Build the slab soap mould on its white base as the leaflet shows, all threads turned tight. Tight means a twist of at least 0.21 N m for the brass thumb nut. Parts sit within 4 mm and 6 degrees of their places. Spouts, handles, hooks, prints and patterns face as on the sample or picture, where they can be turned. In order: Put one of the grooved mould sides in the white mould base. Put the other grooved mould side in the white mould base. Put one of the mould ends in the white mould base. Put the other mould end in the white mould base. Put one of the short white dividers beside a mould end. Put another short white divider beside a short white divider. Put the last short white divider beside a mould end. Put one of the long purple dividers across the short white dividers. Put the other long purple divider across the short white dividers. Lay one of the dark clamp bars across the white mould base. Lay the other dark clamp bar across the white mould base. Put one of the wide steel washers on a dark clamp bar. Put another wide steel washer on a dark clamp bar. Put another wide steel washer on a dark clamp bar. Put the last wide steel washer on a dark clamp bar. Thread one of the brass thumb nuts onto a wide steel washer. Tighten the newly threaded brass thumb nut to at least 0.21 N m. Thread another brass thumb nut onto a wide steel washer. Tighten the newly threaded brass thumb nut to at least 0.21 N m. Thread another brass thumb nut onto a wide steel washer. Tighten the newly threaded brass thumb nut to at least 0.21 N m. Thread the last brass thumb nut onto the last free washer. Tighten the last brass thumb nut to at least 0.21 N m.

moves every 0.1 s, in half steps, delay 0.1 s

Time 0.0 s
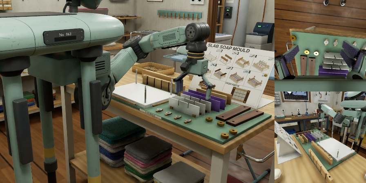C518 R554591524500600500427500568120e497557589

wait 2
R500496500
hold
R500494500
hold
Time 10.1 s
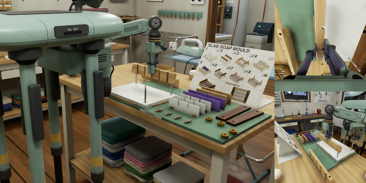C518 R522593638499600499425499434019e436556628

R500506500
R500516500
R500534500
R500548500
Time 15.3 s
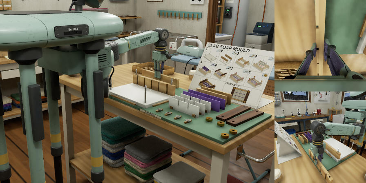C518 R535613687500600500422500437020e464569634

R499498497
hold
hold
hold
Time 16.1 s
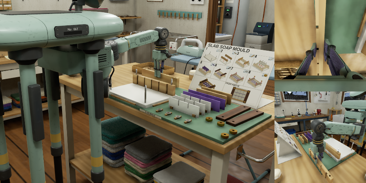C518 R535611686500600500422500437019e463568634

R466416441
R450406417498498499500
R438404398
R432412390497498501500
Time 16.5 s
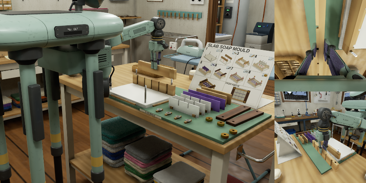C518 R527594673501600501423501436019e453560632

R432432385497498501500
R431454384497498501500
R431476384497498501500
R431490387
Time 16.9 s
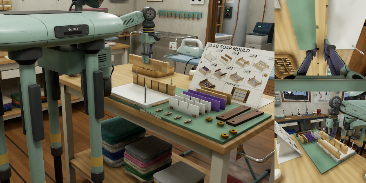C518 R513582650501600502424502435019e434553626

R431498387497498501500
R431500387
R433500388497498501500
R437500390496498502500e434498459
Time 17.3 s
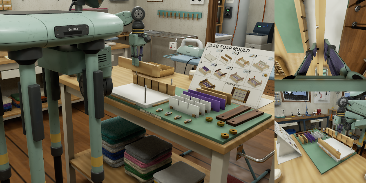C518 R499581627501600502424502435019e416552618

R444506404e442500461
R454512422497498501500
R471516452
R485516474
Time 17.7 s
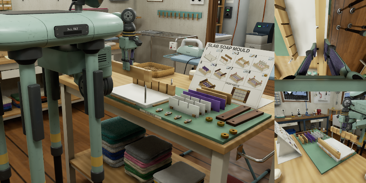C518 R488583609500600501425501434019e404552611

R496510491
hold
hold
hold
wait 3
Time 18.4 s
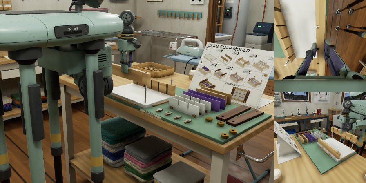C518 R487585607500600500425500433019e402554610

R499502502
R498504503
R498506503
R499506502
R500510500
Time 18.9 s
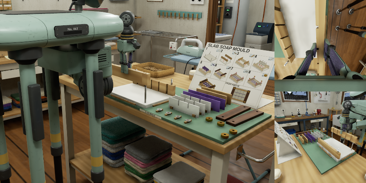C518 R487586608500600500425500433019e402555610

R500512500
R500514500
R500514500
R501514498
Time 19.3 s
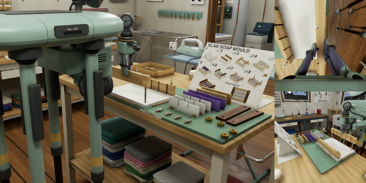C518 R487589608500600500425500433019e401556610

R500512500
R500508500
R500506500
R500506500
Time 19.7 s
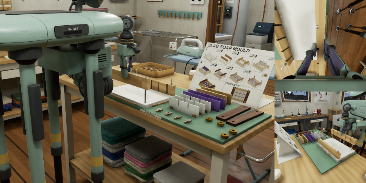C518 R487591608500600500425500433019e401557610

R500506500
hold
hold
hold
R498506499
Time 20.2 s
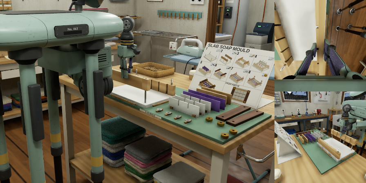C518 R487592608500600500425500433019e401558610

R498516499
R500536500
R500550500
R500558500
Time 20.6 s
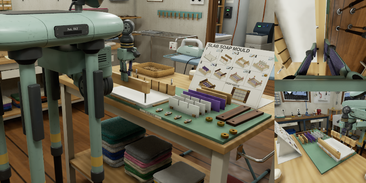C518 R487597608500600500425500433019e400560611

R500554500e491520499
R501540498e491514499
R500524500
R500510500
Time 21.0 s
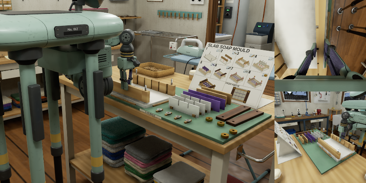C518 R487607607500600500425500433019e399564611

R500506500500500500514
hold
hold
hold
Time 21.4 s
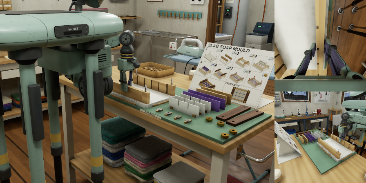C518 R487609607500600501425501433029e399565611

hold
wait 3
R500492500
R500482500
R503458499
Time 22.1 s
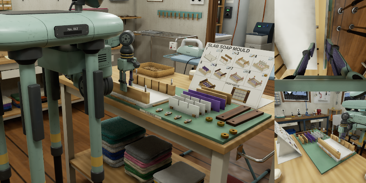C518 R487608607500600500425500433034e399565611

R510436499
R531426500
R554432500500500500492
R587452500
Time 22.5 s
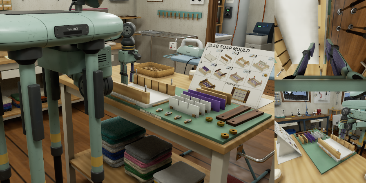C518 R490597607500600501425501433034e402559612

R614472498
R630490499e628456544
R635498499e636486549
R635502499e637494541
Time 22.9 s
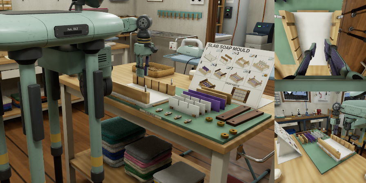C518 R511590607500600500425500433026e424548620

R638502498e643508535
R638502498e642514525
R638502498e637514510
R639502499
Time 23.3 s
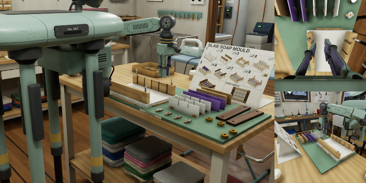C518 R538590607499600500425500433026e453549627

R635502499
R637504500
R638508501
R637524500
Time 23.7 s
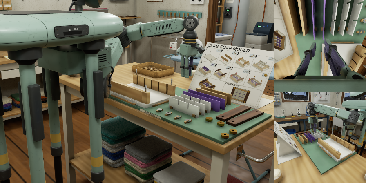C518 R566590606499600500425499433026e480549624

R632542500
R617556502
R592558500
R560546502
